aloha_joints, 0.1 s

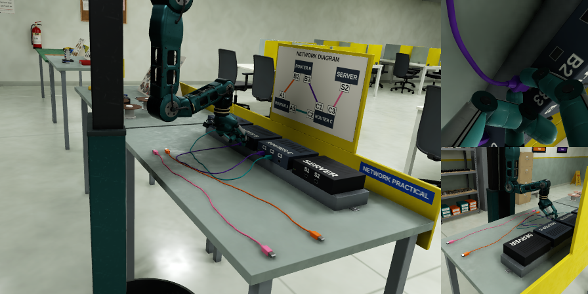R joints -25 -9 117 0 -108 10, 392 124 928, 62 16 -77, 74 20 64, 24, tips 0 29 106, 14 8 156, -13 8 156. Torso joints 812. Base. Camera -152 -1222 1369, 31 90 -30, 95 -31 7
[-0.429, -0.152, 2.035, -0.005, -1.885, 0.167, 0.16, 0.000, 0.029, 0.106, 0.014, 0.008, 0.156, -0.013, 0.008, 0.156, 0.812, 0.000, 0.000, 0.000]

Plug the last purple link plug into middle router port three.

[-0.420, -0.122, 2.006, -0.006, -1.884, 0.158, 0.06, 0.000, 0.030, 0.106, 0.004, 0.002, 0.151, -0.004, 0.002, 0.152, 0.812, 0.000, 0.000, 0.000]
